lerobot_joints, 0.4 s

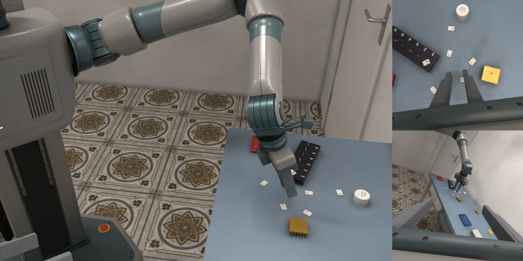R joints 50 29 -17 94 -67 86 -71, 615 -102 264, -9 97 -23, 88 18 43, 128. L joints -54 127 33 108 82 -67 -63, 587 491 55, 13 32 -94, 92 -38 -1, 28. Torso joints 618. Camera 1089 -145 792, -67 46 -58, 57 82 0
{"right_j1.pos": 50.3, "right_j2.pos": 28.6, "right_j3.pos": -17.3, "right_j4.pos": 93.8, "right_j5.pos": -66.7, "right_j6.pos": 86.0, "right_j7.pos": -70.8, "right_grip.pos": 100, "left_j1.pos": -54.4, "left_j2.pos": 126.6, "left_j3.pos": 32.8, "left_j4.pos": 107.8, "left_j5.pos": 82.5, "left_j6.pos": -66.9, "left_j7.pos": -62.6, "left_grip.pos": 22, "t1.pos": 617.5}

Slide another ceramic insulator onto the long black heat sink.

{"right_j1.pos": 50.2, "right_j2.pos": 28.6, "right_j3.pos": -17.2, "right_j4.pos": 93.9, "right_j5.pos": -66.7, "right_j6.pos": 86.0, "right_j7.pos": -70.8, "right_grip.pos": 100, "left_j1.pos": -56.7, "left_j2.pos": 128.7, "left_j3.pos": 31.6, "left_j4.pos": 107.7, "left_j5.pos": 80.3, "left_j6.pos": -62.1, "left_j7.pos": -63.7, "left_grip.pos": 22, "t1.pos": 618.3}
